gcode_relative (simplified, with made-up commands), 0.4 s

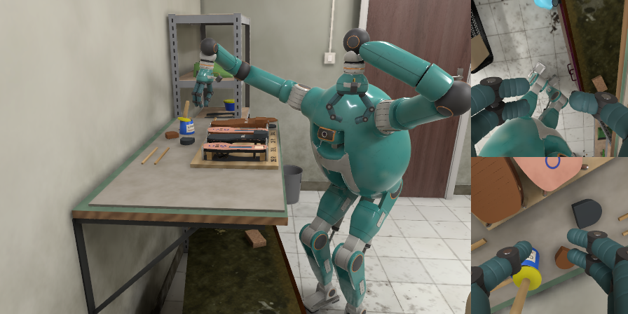R 505 -398 171, 14 -6 -99, 89 44 10, 35, tips 0 -26 145, 12 26 146, -12 26 146. L 367 273 199, 0 0 -100, 65 -76 0, 35, tips 0 27 130, 12 -26 131, -12 -26 131. Base. Camera 1247 993 466, -52 -79 -33, -84 55 -1

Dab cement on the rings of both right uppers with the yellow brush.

T1 G91 G1 X-4.8 Y-86.6 Z13.4 A0.2 B-2.1 C-5.5 S35.1
